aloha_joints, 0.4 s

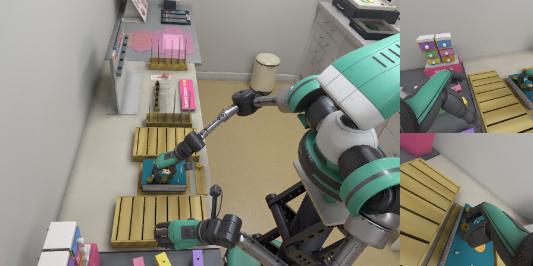R joints 51 44 -60 98 29 -71 61, 560 -190 34, 0 1 -100, 99 -17 0, 15, tips 15 33 123, 24 63 125, 5 62 125, -10 40 60, -21 40 54. L joints 31 24 -14 107 44 -77 37, 547 114 171, 1 -56 -83, -100 0 -1, 96, tips 15 12 123, 21 -106 124, 4 -106 125, -13 -107 122, -28 -104 102. Torso joints 301. Base. Camera 640 632 1001, -18 -73 -65, -98 16 9
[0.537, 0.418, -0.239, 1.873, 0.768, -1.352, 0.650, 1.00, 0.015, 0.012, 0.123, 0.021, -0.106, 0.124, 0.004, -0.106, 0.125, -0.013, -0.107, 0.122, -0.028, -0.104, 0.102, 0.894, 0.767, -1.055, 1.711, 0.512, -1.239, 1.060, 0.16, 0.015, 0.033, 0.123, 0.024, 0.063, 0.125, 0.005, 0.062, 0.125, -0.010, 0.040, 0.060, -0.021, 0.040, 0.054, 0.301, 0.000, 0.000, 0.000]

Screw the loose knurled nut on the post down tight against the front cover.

[0.536, 0.418, -0.239, 1.875, 0.768, -1.352, 0.650, 1.00, 0.015, 0.012, 0.123, 0.021, -0.106, 0.124, 0.004, -0.106, 0.125, -0.013, -0.107, 0.122, -0.028, -0.104, 0.102, 0.934, 0.448, -1.013, 1.465, 0.279, -1.810, 1.726, 0.00, 0.017, 0.051, 0.116, 0.022, 0.053, 0.122, 0.005, 0.052, 0.120, -0.010, 0.041, 0.058, -0.021, 0.040, 0.052, 0.301, 0.000, 0.000, 0.000]
